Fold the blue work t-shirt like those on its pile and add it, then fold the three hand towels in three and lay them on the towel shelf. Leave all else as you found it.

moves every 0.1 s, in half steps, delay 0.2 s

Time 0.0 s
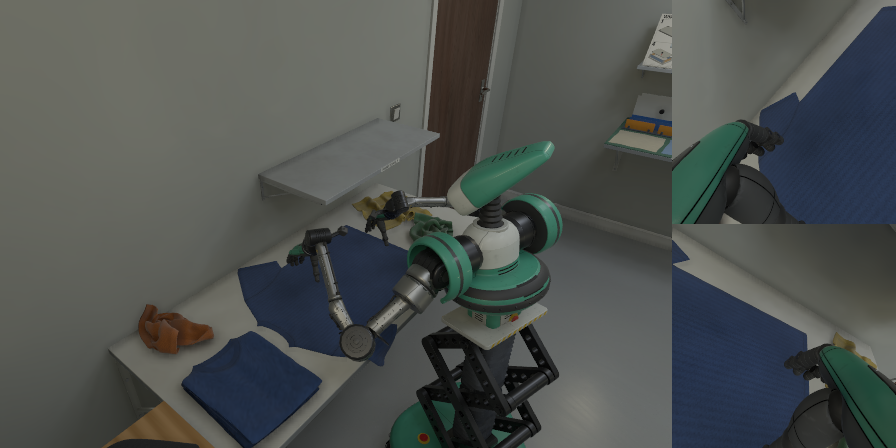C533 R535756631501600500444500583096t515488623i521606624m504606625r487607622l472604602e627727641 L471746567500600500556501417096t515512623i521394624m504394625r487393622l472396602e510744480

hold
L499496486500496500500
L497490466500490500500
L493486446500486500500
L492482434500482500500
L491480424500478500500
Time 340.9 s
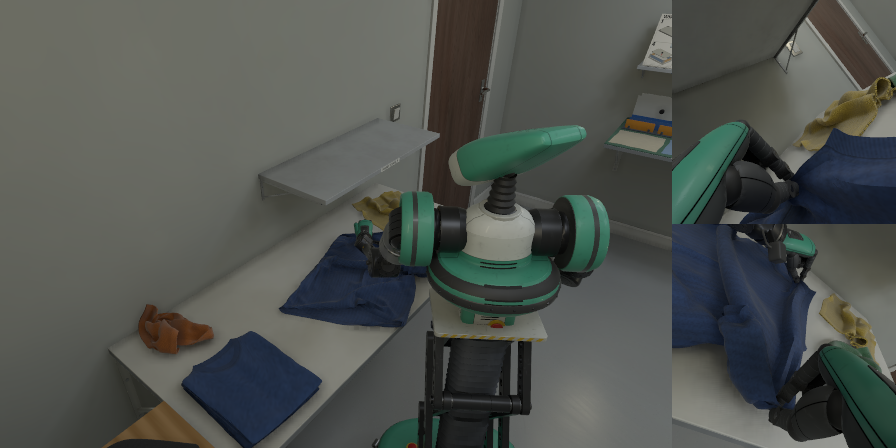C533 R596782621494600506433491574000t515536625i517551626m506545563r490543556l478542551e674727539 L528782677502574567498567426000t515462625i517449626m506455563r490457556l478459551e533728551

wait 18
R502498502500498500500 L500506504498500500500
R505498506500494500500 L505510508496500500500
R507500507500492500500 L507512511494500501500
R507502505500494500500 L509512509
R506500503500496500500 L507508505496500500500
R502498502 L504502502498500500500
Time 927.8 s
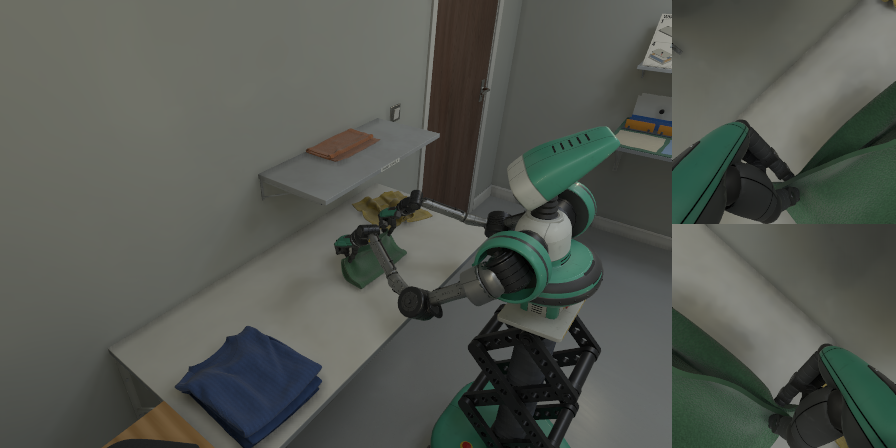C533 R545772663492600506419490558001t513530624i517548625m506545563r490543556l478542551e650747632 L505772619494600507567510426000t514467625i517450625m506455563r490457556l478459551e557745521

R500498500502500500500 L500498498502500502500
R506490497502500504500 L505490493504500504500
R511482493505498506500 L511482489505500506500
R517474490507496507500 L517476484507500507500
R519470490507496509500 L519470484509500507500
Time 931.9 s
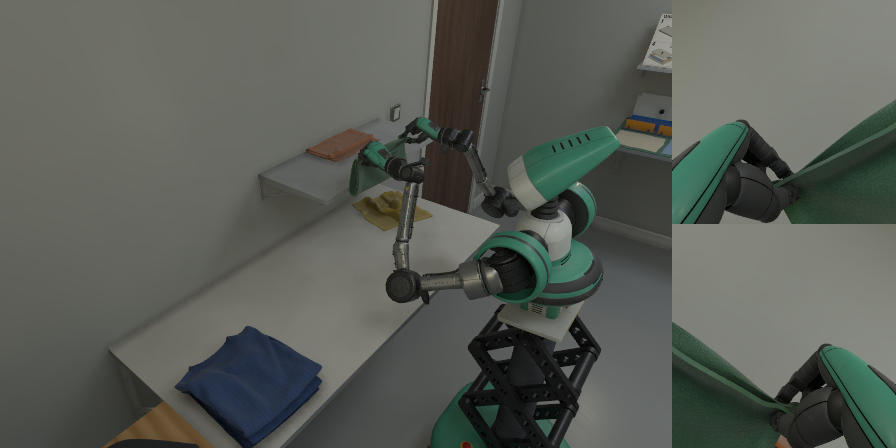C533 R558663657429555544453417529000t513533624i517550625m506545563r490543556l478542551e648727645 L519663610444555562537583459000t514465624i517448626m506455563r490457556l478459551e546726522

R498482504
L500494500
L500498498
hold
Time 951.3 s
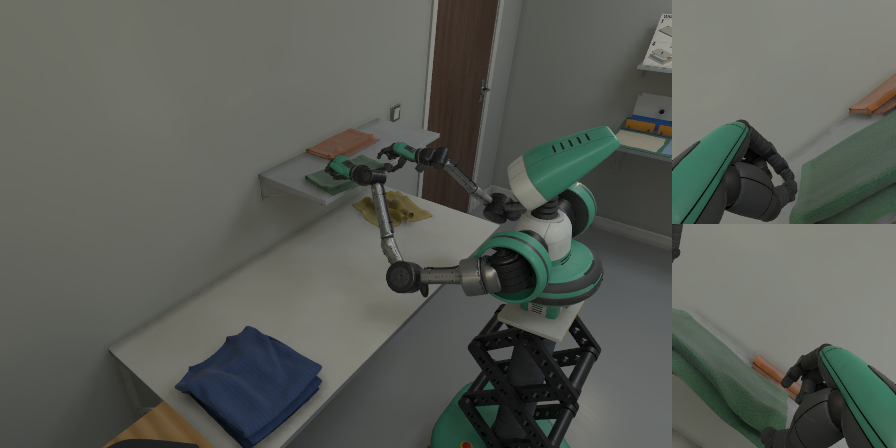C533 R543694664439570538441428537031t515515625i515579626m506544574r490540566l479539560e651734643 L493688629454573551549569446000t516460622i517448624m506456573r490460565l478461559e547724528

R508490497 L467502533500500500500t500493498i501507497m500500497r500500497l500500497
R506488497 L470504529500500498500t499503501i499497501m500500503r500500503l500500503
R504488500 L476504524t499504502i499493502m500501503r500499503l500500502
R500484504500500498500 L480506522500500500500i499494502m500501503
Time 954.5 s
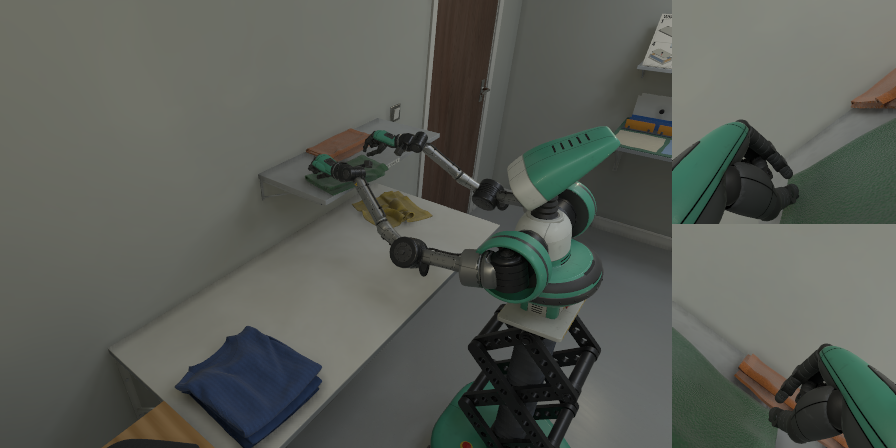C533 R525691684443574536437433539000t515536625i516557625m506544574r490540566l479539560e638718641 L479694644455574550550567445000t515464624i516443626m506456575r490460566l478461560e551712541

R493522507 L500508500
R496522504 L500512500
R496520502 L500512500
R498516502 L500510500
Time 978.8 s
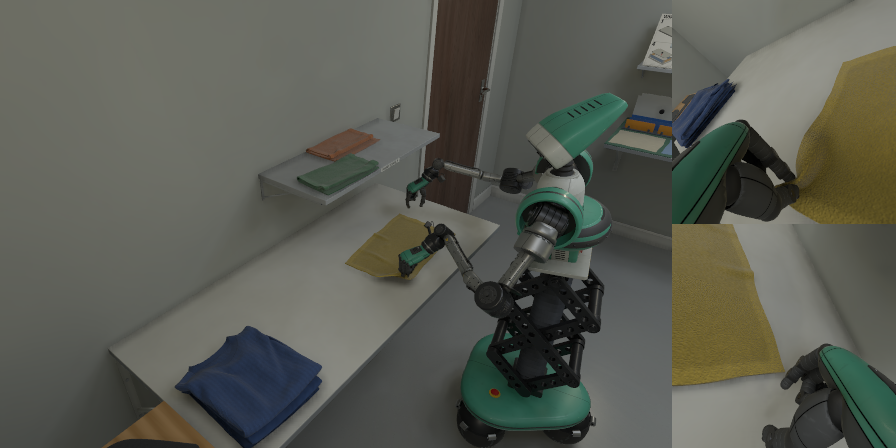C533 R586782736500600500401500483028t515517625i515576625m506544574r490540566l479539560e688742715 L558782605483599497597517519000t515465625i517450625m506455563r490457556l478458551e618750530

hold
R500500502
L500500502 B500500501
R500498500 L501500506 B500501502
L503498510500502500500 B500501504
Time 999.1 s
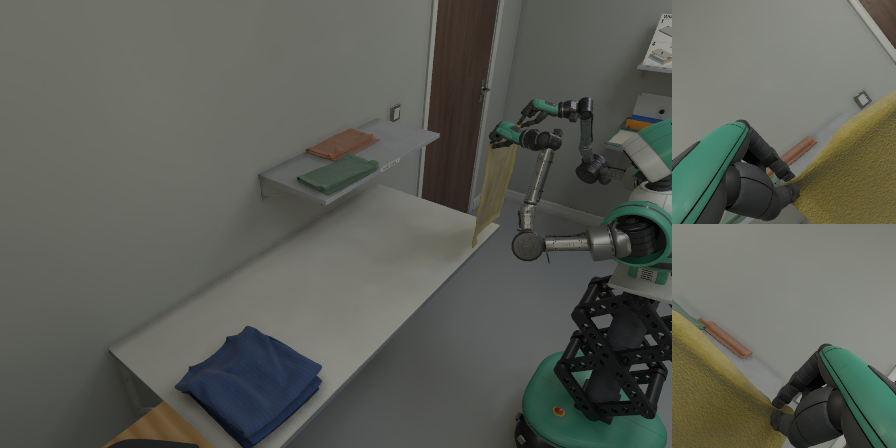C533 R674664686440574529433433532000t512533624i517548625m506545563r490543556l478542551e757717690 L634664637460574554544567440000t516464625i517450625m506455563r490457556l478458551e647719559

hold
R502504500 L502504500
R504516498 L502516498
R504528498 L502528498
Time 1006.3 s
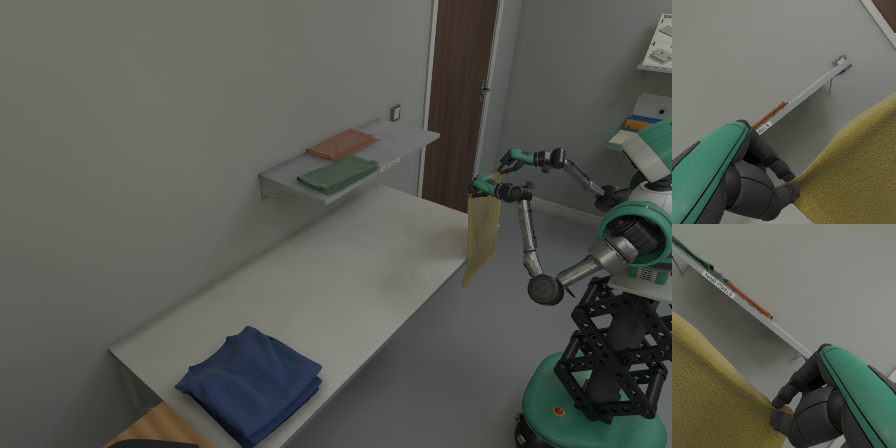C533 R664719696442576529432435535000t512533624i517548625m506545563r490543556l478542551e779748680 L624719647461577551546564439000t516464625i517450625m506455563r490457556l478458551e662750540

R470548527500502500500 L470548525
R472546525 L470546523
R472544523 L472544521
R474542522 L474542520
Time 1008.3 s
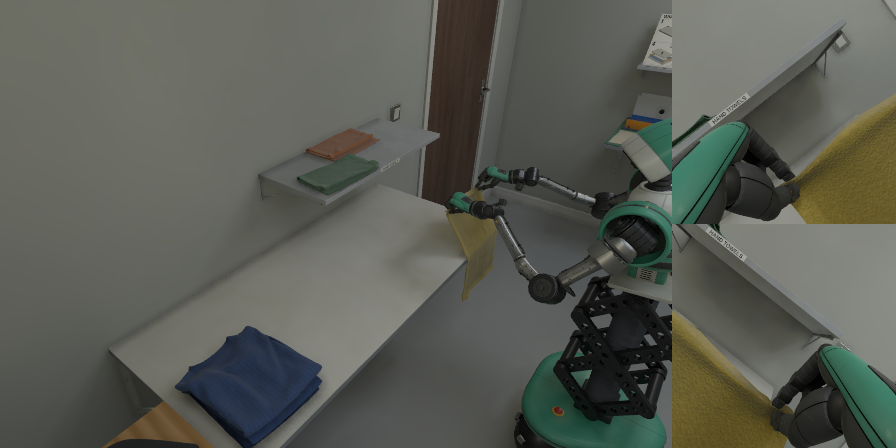C533 R649743709442576530433435535000t512533624i517548625m506545563r490543556l478542551e772752675 L608743660460577551547564440000t516464625i517450625m506455563r490457556l478458551e665754546

B528500499
B532499499
B536499499
B538500500
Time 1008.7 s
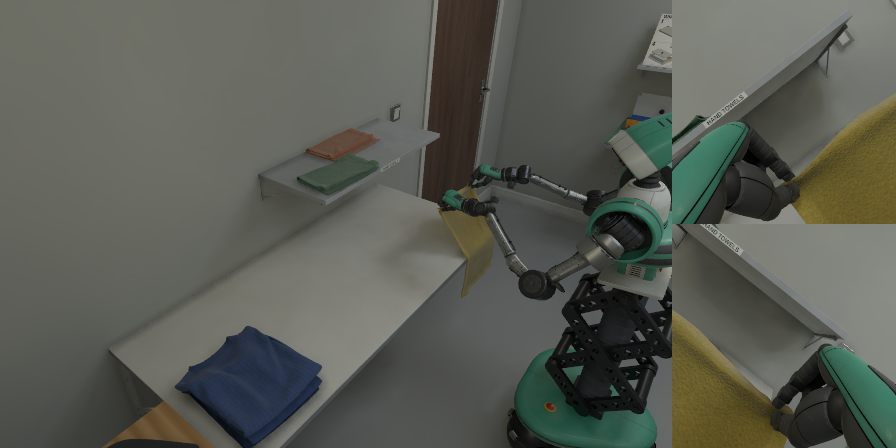C533 R640743716443576530433435536000t512533624i517548625m506545563r490543556l478542551e763752683 L600743667461577551547564439000t516464625i517450625m506455563r490457556l478458551e655754555

B540500500
B540500500
R500498500 B540499499
B539499499
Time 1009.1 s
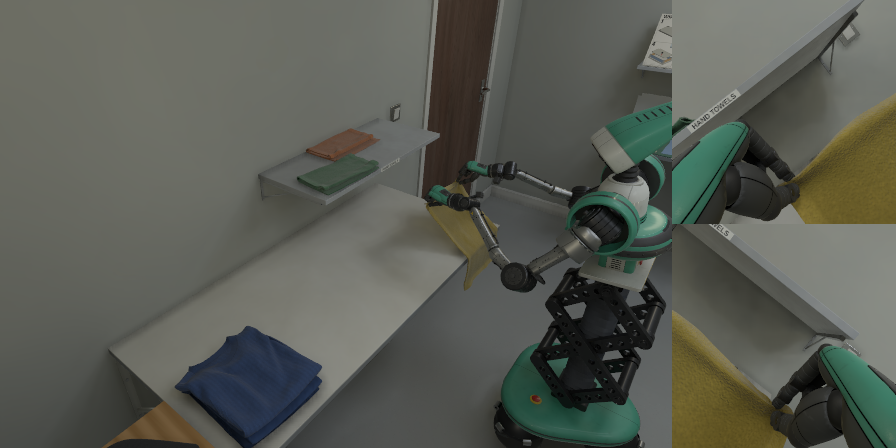C533 R630744725443576530433435536000t512533624i517548625m506545563r490543556l478542551e753752691 L589743676461577551547564439000t516464625i517450625m506455563r490457556l478458551e646754562

L502498500 B537499499
B534500500
B530500500
B525500500
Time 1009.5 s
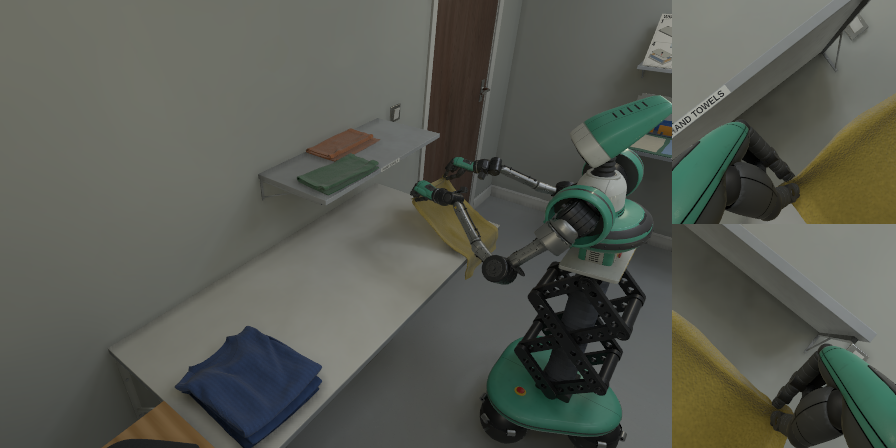C533 R617743736443576530433435536000t512533624i517548625m506545563r490543556l478542551e741752701 L577743688461577551547564439000t516464625i517450625m506455563r490457556l478458551e633754573

B520500499
B514500499
B508500500
hold
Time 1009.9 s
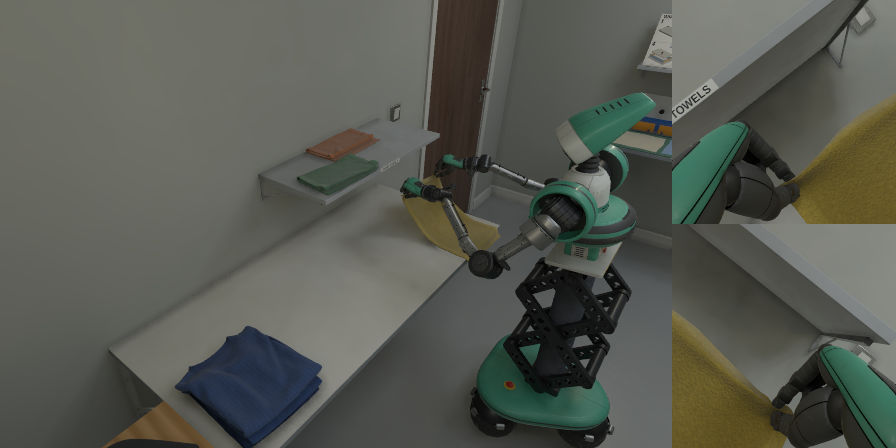C533 R609744743443576530433435536000t512533624i517548625m506545563r490543556l478542551e733752708 L568744695461577551547564439000t516464625i517450625m506455563r490457556l478458551e625754580

hold
hold
hold
hold
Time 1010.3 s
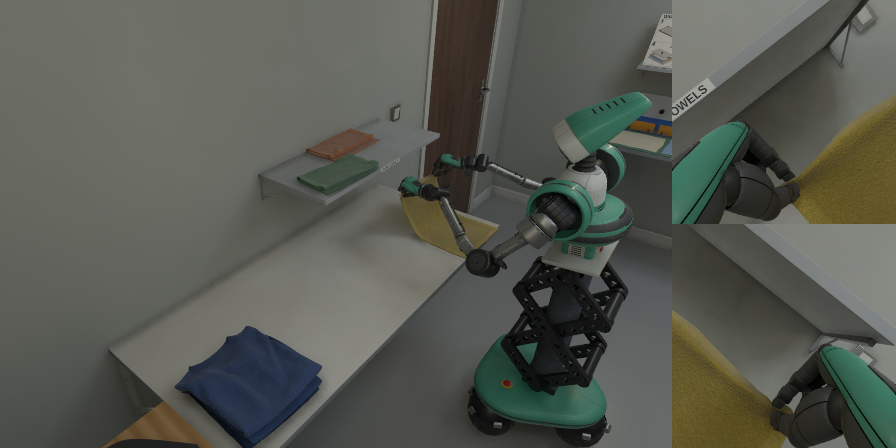C533 R608743744443576530433435536000t512533624i517548625m506545563r490543556l478542551e731752710 L567743696461577551547564439000t516464625i517450625m506455563r490457556l478458551e623754582

hold
hold
hold
hold
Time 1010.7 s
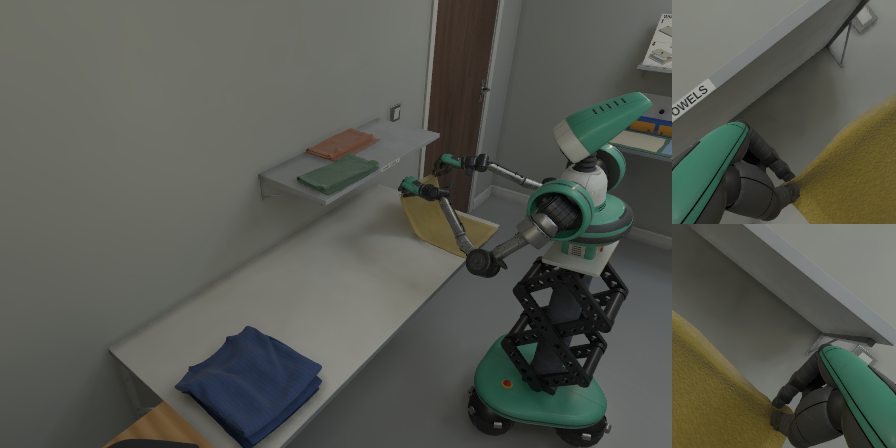C533 R608744744443576530433435536000t512533624i517548625m506545563r490543556l478542551e731752710 L567743696461577551547564439000t516464625i517450625m506455563r490457556l478458551e623754582

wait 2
R500500500 L500500500
R494502505 L494502505
R485506511502500502500 L485506509502498502500
R477510516502502504500 L477510516504498504500
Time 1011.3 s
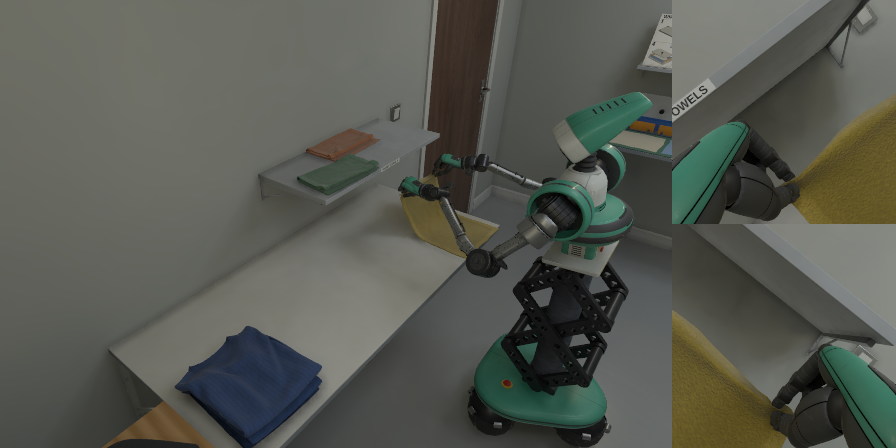C533 R607744745443576530433435536000t512533624i517548625m506545563r490543556l478542551e731752710 L566744696461577551547564439000t516464625i517450625m506455563r490457556l478458551e623753582

R474514518502502504500 L472514519504498504500
R470516523502502504500 L470516521504498504500
R468516523503502506500 L468516523504498504500
R468516525505502506500 L466516523505498506500
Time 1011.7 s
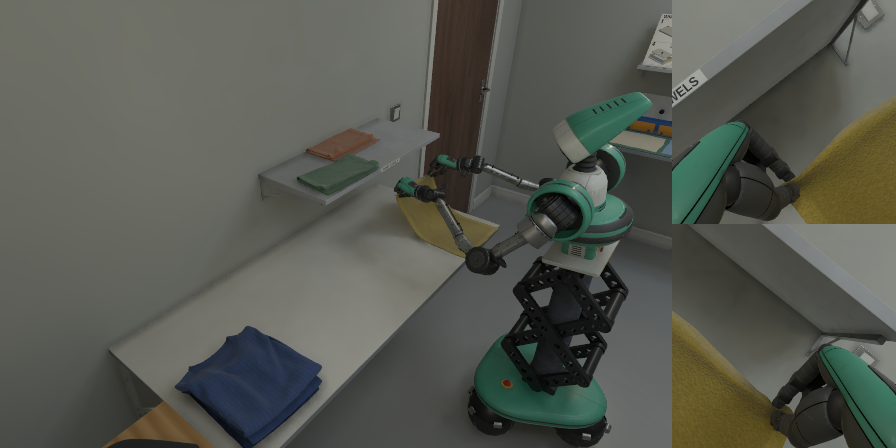C533 R603746748441575532434433536000t512533624i517548625m506545563r490543556l478542551e727752709 L562746700459575552547566442000t516464625i517450625m506455563r490457556l478458551e624753585

R468518525505502506500 L468516523505498506500
R470516523 L470516521504496504500
R472514521502502504500 L472512519504496504500
R478510518502502504500 L475510516504498504500
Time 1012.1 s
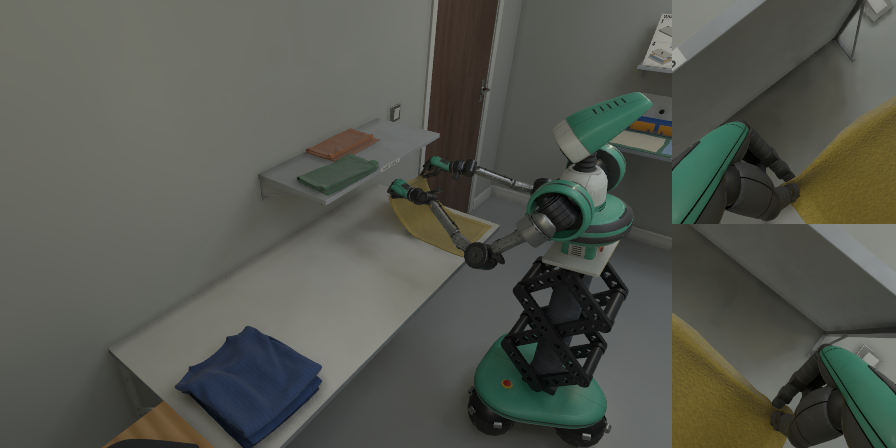C533 R595749753439572534438430535000t512533624i517548625m506545563r490543556l478542551e721751707 L555750705456572554545569444000t516464624i517450625m506455563r490457556l478458551e624752590

R483508516502502504500 L481508512
R491504509 L489504507502500502500
hold
hold
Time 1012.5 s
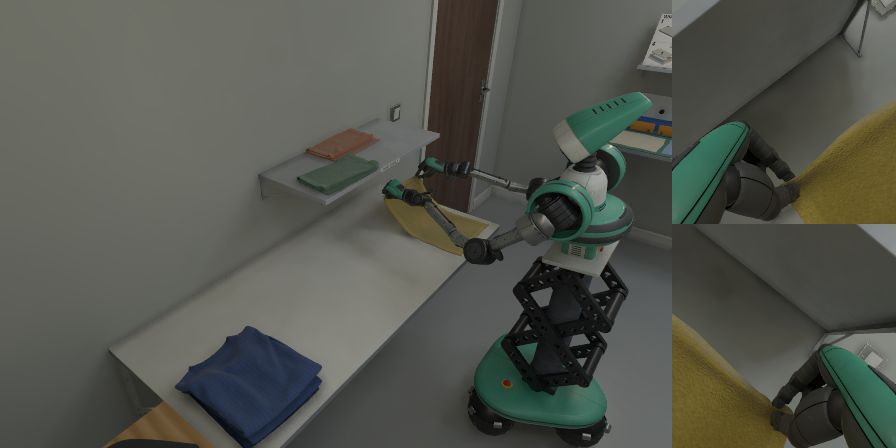C533 R591752757438570536440428535000t512533624i517548625m506545563r490543556l478542551e715750705 L550752708454570555545572447000t516464624i517450625m506455563r490457556l478458551e624750596

hold
hold
hold
R500500500
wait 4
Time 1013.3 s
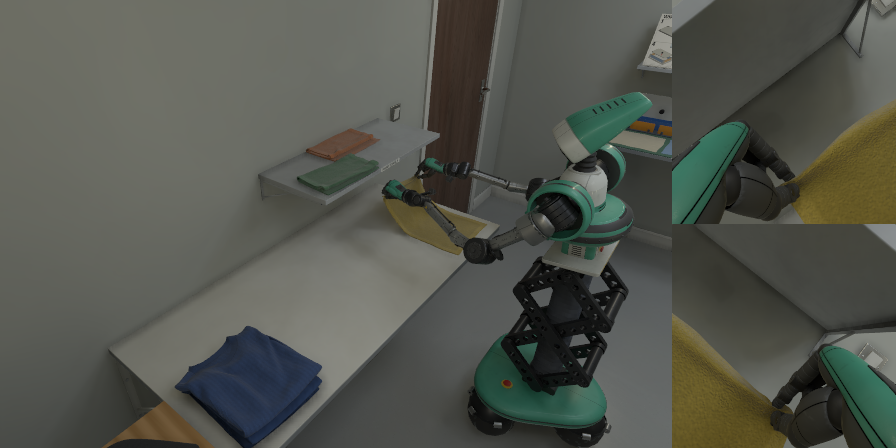C533 R590752757438570536440428535000t512533624i517548625m506545563r490543556l478542551e715750705 L550752708454570555545572447000t516464624i517450625m506455563r490457556l478458551e624751596

hold
R504504498 L504504496500498500500
R508510495 L507510493
R511516493 L511516491
R513518493 L511516491500498500500
R513520491500500498500 L515520489
R515522491 L517522488498496498500
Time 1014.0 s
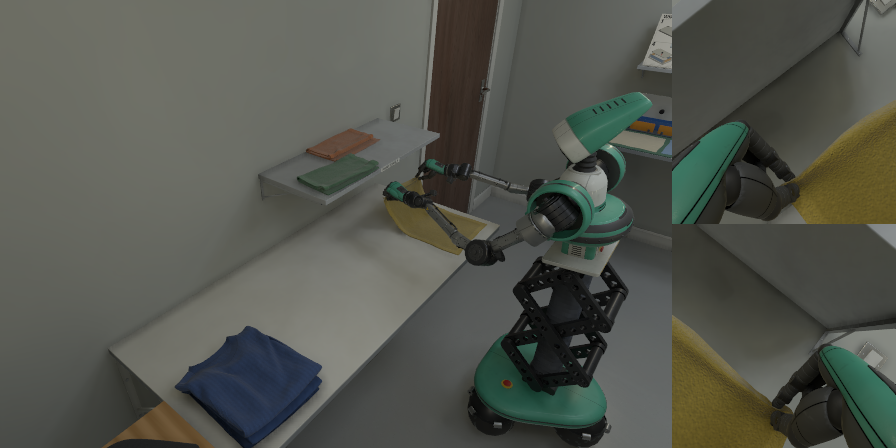C533 R592754756438570536440428535000t512533624i517548625m506545563r490543556l478542551e716752704 L551754707453570555545572447000t516464624i517450625m506455563r490457556l478458551e626752595

R515524489 L519526486
R517524488498500498500 L519524486
R519526486 L521526484498498498500
R521526486498500496500 L523526484
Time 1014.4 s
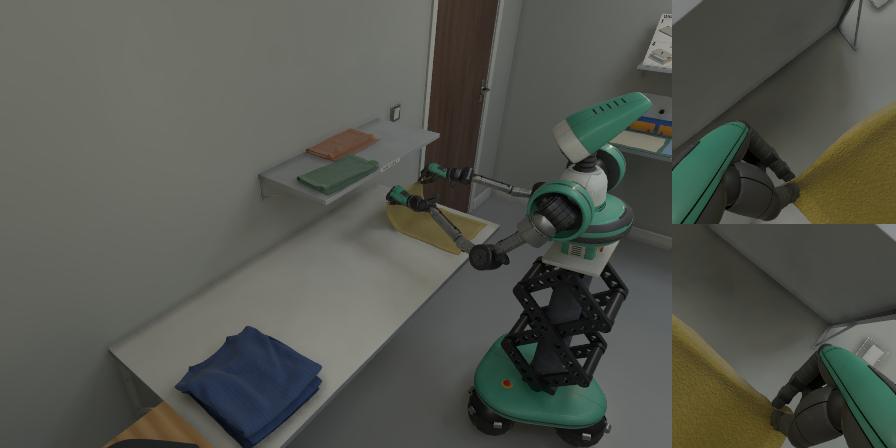C533 R595759754439570536439429535000t512533624i517548625m506545563r490543556l478542551e720755702 L555759704453571553547571447000t516464624i517450625m506455563r490457556l478458551e631757593

R523526484 L524526482496498498500
R523526484498502496500 L526526480496498498500
R525528484498502496500 L526526480496498496500
R524526482498502496500 L526526480
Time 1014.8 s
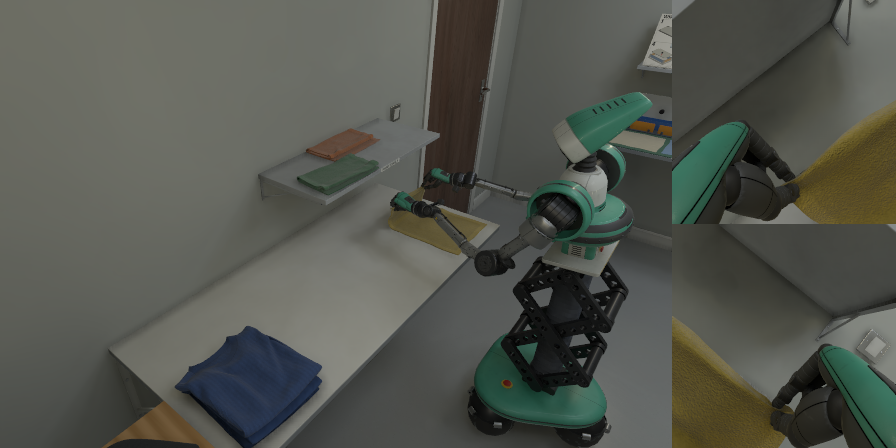C533 R599764751440572535438431536000t512533624i517548625m506545563r490543556l478542551e723758700 L559764701453572551549569447000t516464624i517450625m506455563r490457556l478458551e635761591

R524526482500502496500 L526526480498498496500
R524526482500502496500 L528526479
R524524480498502496500 L526524480498498498500e518512476
R524524480 L526524478e511510471
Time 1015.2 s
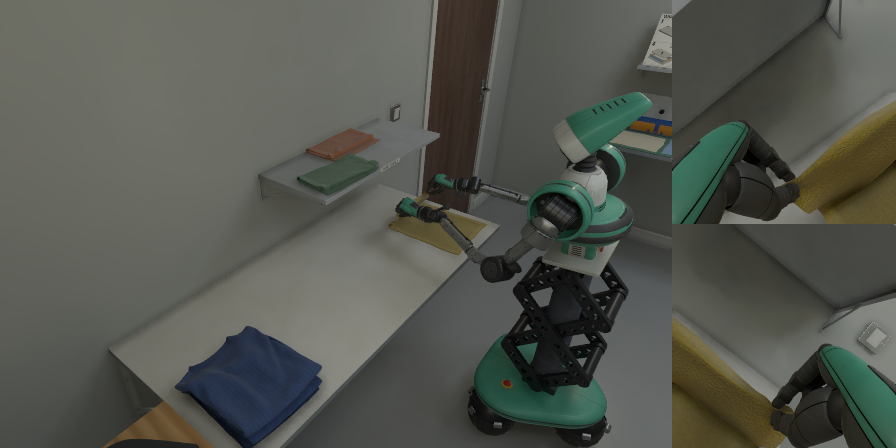C533 R604770747442574535437433538000t512533624i517548625m506545563r490543556l478542551e728761696 L565770697454574549551567446000t516464624i517450625m506455563r490457556l478458551e640764587

R524522480498500498500 L526524478496500498500
R524524482 L526524480
R523522484500502498500 L524520482498498498500e516508478
R521520484500502496500 L522522482
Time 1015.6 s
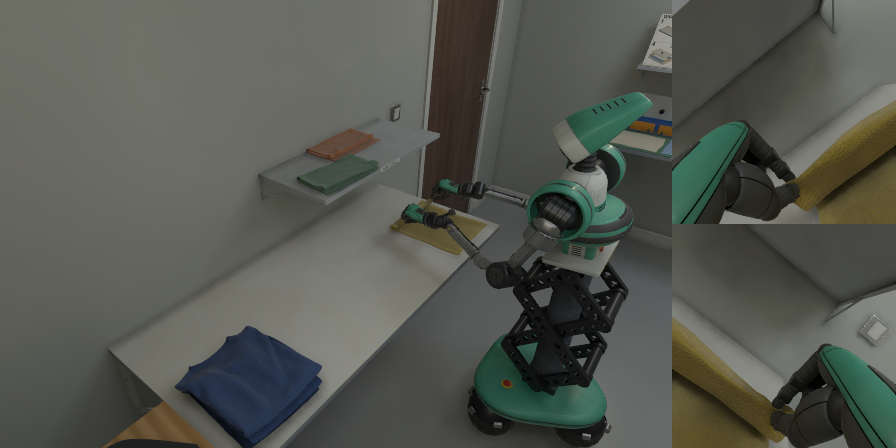C533 R609776743444576534435435540000t512533624i517548625m506545563r490543556l478542551e734765692 L571776692455576547552565445000t516464624i517450625m506455563r490457556l478458551e644767580

R521518484 L520520482498498498500
R519518484500502498500 L519518482
R519518486498502498500 L519514484498498498500
R515514489 L517514486
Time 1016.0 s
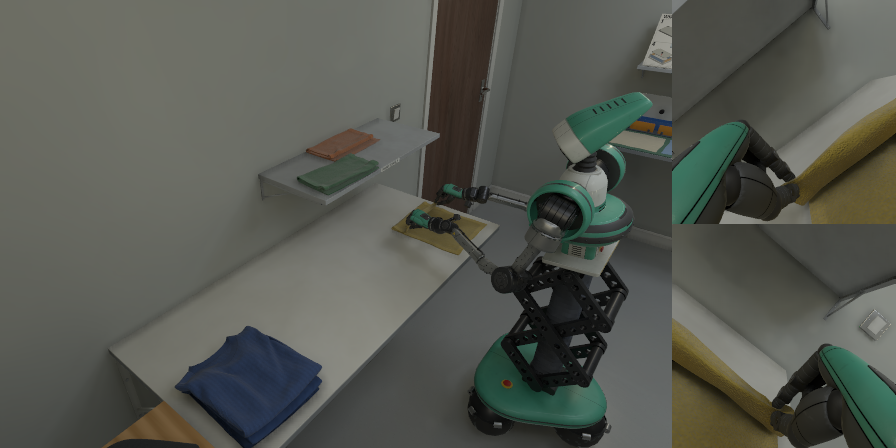C533 R613779740446577534435436540000t512533624i517548625m506545563r490543556l478542551e737767689 L575780689455577546554564445000t516464624i517450625m506455563r490457556l478458551e647769577

R513512491500502498500 L515512489
R511508493 L513510491
R508504495
hold
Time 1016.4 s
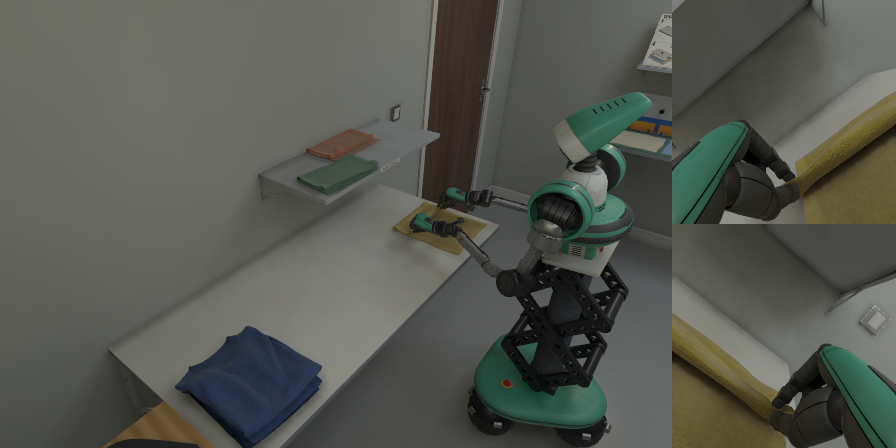C533 R616783737447577534435437542000t512533624i517548625m506545563r490543556l478542551e739768685 L579783686455577545555563445000t516464624i517450625m506455563r490457556l478458551e651770575

R500500500
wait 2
R502504498 L502504498498498498500
R504508498498500498500 L504510496
R506512495 L503512494498500498500
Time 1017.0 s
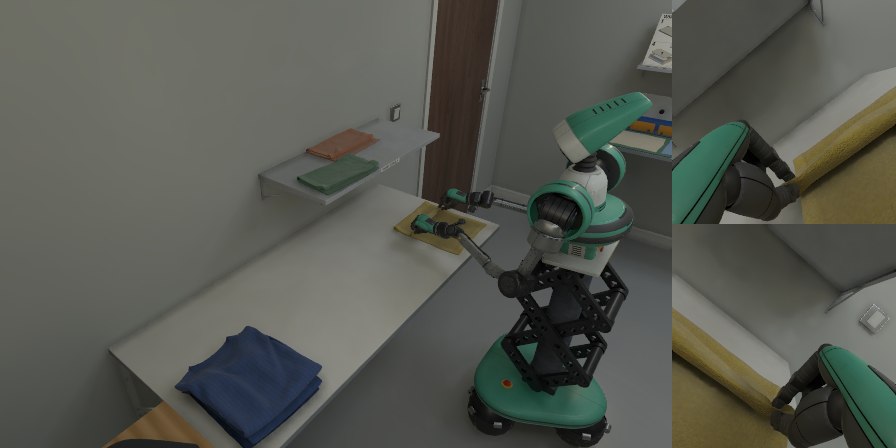C533 R617784736447578535435437542000t512533624i517548625m506545563r490543556l478542551e740769684 L580784685455577545555563445000t516464624i517450625m506455563r490457556l478458551e653770575

R504510496 L503510494
R502506498500500498500e505498506 L502506496
R502502500
hold
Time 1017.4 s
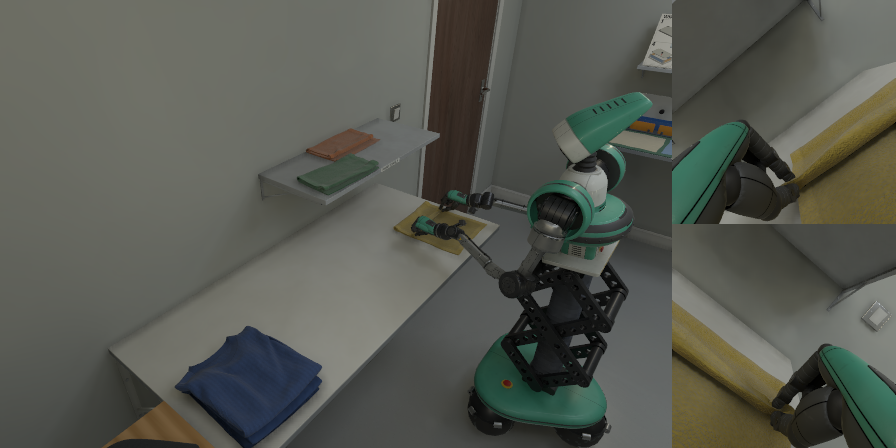C533 R618786736448578534434438543000t512533624i517548625m506545563r490543556l478542551e740769684 L580786684456579544556562445000t516464624i517450625m506455563r490457556l478458551e653770574

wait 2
Rt506526490i505475486 L500498500i505527486
R502498498t505519493i503484492m500500503r500499502l500499501 L502496498t501481493i503517492m500501502r500501502l500501501
R502496498t503504498i499504499m500499506r500499504l500499503 Lt500497498i500498499m500500506r500501504l501502505
R504496498t503494500i498517501m500499510r500497507l501498507 L502496498t500508500i498483501m500501510r500503507l501503506
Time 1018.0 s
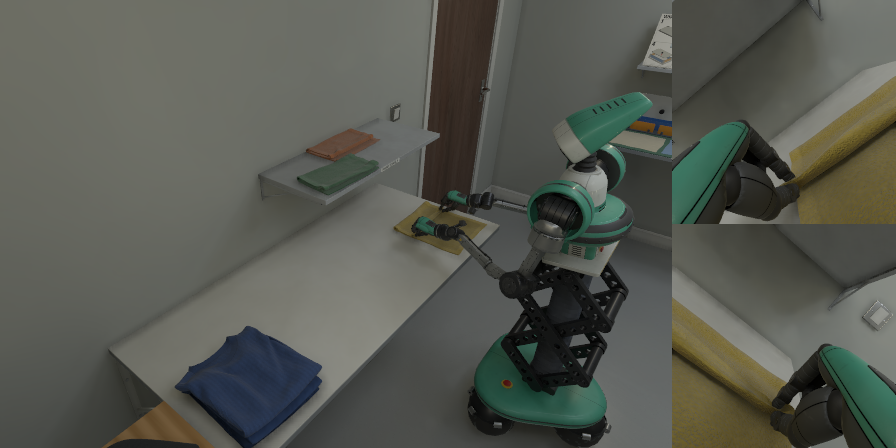C533 R618786736448579534434438543000t512533624i517548625m506545563r490543556l478542551e741769685 L580786684456579544556562445000t516464624i517450625m506455563r490457556l478458551e653771574

R504496498t503492501i498519501m500499508r500498507 L502494498t499510500i498484500m500501509r500502508l501502506
R504496498t502491501i498517500m500499504r500499505 L504494498t499511500i498484499m500500502r500501505
R502494498t500496501i499507500m500500502r500500502l500500502 L504496498t500505500i500495499m500500502r500500502
R502494498t500499500i500501500r500500502l500500502 L504496498t500501500i500499500r500500502l500500502
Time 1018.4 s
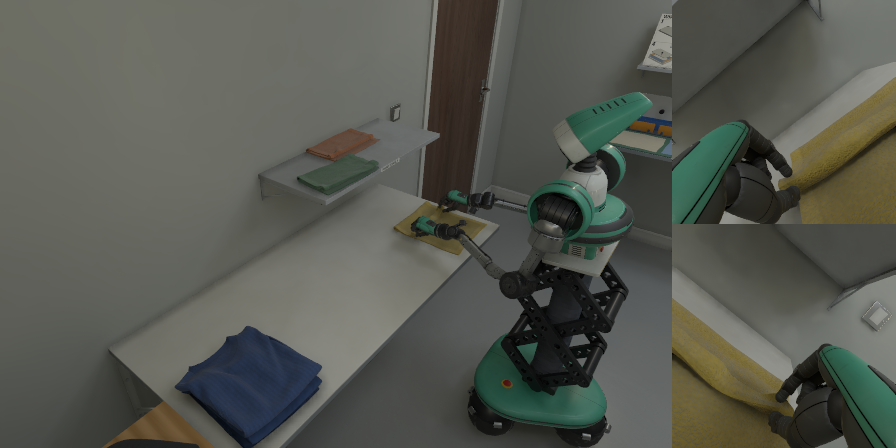C533 R619785735449579534434439543008t515530624i516562625m506544572r490540563l479539557e741769685 L581785684456579543556562445008t515470624i516437626m507456572r490460563l479461557e653770573

R502496498 L504496498r500500501
R502498498i500498500 Li500502500
L502498500i500501500
hold
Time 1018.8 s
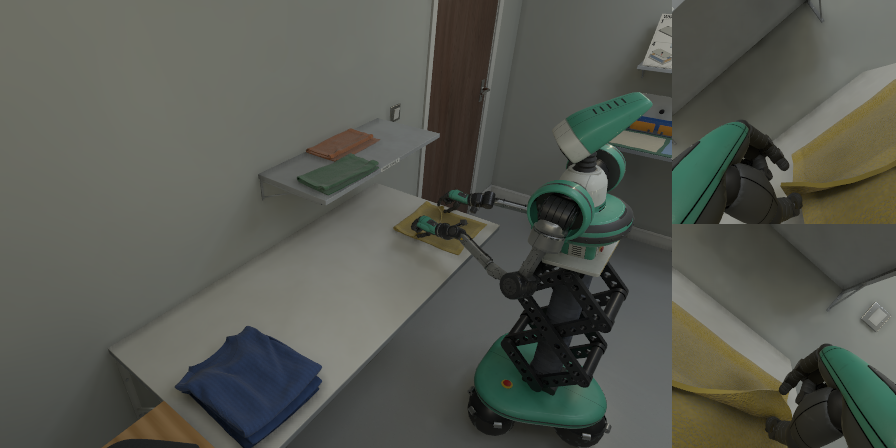C533 R619785735449579534434438543015t515526624i515568625m507543574r490540566l479539560e742769685 L581785683456579544556562445015t515474624i515431625m507457574r490460566l479461560e654771573

R500498500
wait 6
R509500493 L509498493500500498500
R517498486498500498500 L519498486498500498500
R524496480498500496500 L526496480498500498500
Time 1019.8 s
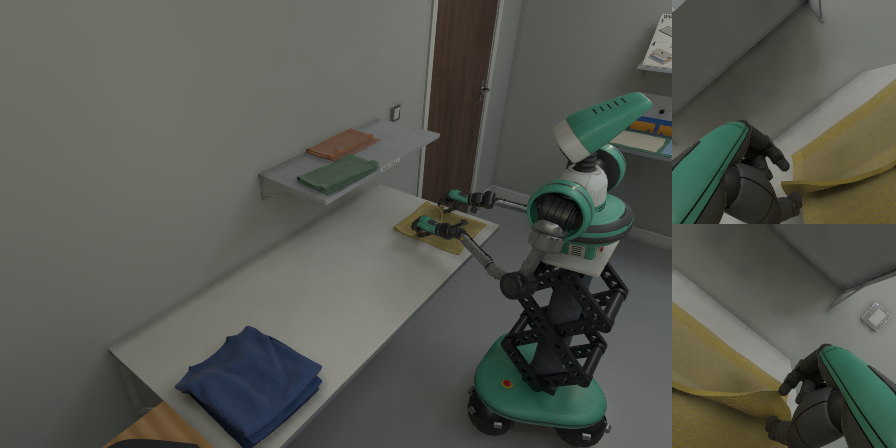C533 R619784734449579534434438543014t515526624i515567625m507543574r490540566l479539560e742769685 L582784683456579544556562445015t515474624i515432625m507457574r490460566l478461560e654771573

R528494475498500496500 L528494477496500496500
R532494473495500494500 L530494473493500493500
R532490473493500491500 L532492473491500491500
R530488475491500487500 L532490475489500489500
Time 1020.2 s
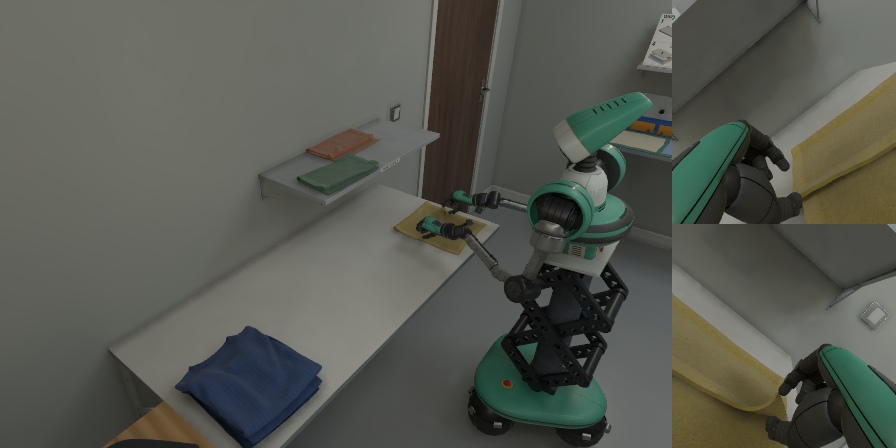C533 R625784730450581532432441544014t515526624i515567625m507543574r490540566l479539560e747769683 L587784679458581542557559443015t515474624i515432625m507457574r490460566l478461560e656771569

R528486477491500487500 L528486477489500489500e488494479
R524486482493500489500 L522486482491500491500
R519488484495500490500 L517488486491500493500
R509494491495500494500 L509494493
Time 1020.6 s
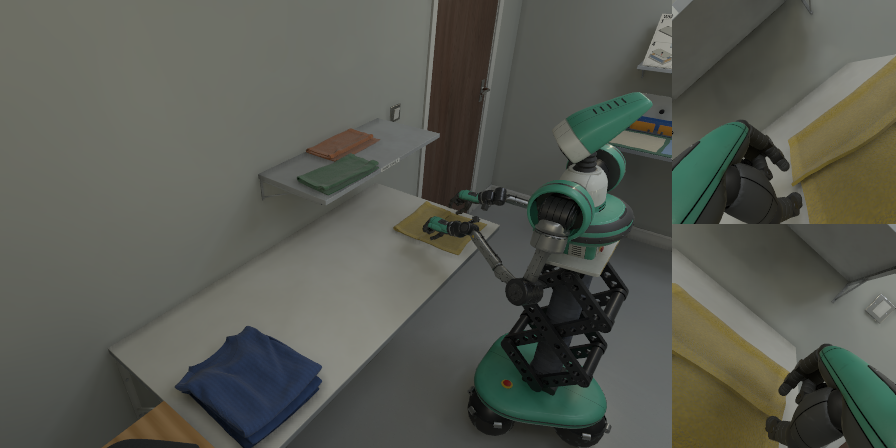C533 R631782725457586528428449547014t515526624i515567625m507543574r490540566l479539560e752768684 L594782674464586536561551439015t515474624i515432625m507457574r490460566l478461560e656770564

R504498498
hold
L500498500
R502498498500500498500t500497500i500503500 L502498498500500498500t500503500i500497500
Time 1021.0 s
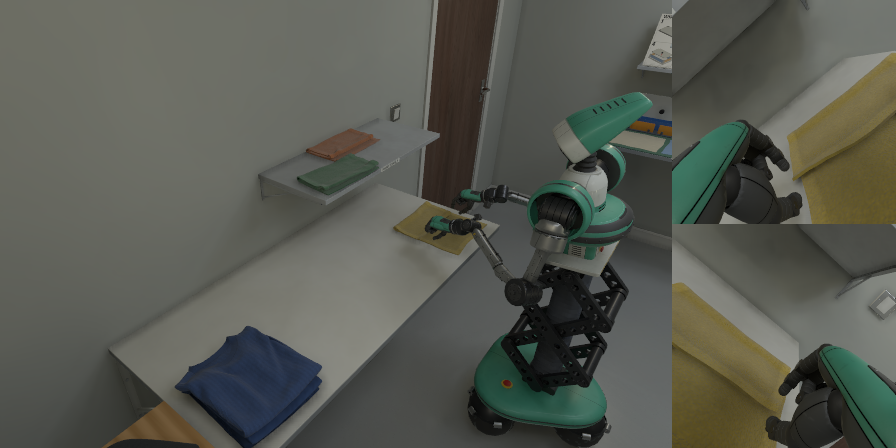C533 R633781723460588525426453548014t515526624i515567625m507543574r490540566l479539560e753768685 L595781672466588533563547438015t515474624i515432625m507457574r490460566l478461560e655770563

R509496491497500494500t500491500i500509500 L511496491495500494500t500509500i500492500
R519492484495500490500 L521494484491500491500
R530492477491502485500e511494511 L528492477487500489500
R536492473488502481500 L536492475485498485500
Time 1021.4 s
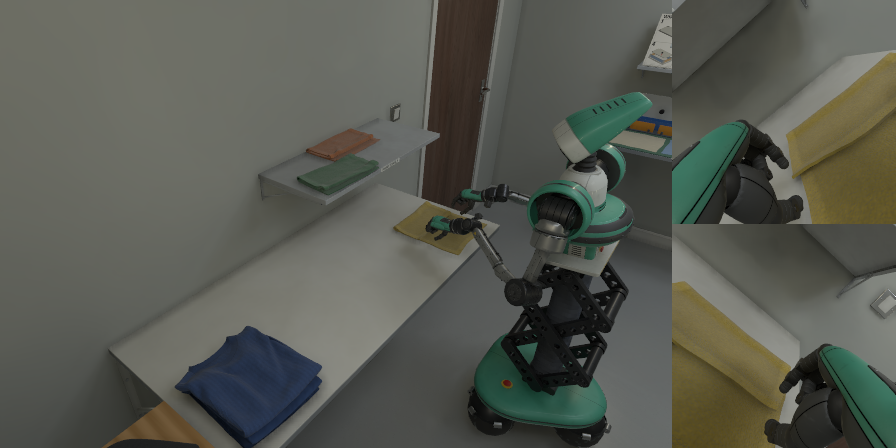C533 R635780722463590524425455549022t515521624i515573625m507544574r490540566l479539560e753768686 L597780671469590531564544437022t515479624i515427625m507456574r490460566l478461560e654770562

R539494468486502479500 L540492470482498481500
R541496466484502477500 L543496468482498480500
R543498466484502477500 L541500466480498480500
R541502466484502475500 L541504468480498480500
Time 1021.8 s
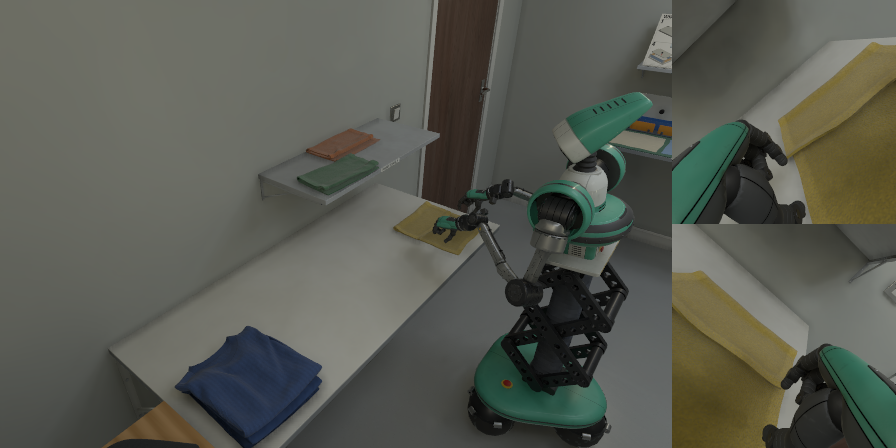C533 R644779715477596515420473553028t515517624i515576625m506544574r490540566l479539560e756766687 L606779664480596519569527433028t515483624i515424625m507456574r490460566l478461560e655770561

R537510467484502475500 L540510472480498480500
R534516471484502479500 L536516475482498481500
R528518475488502483500 L528516479484500483500
R522516480491502485500 L522514482487500487500
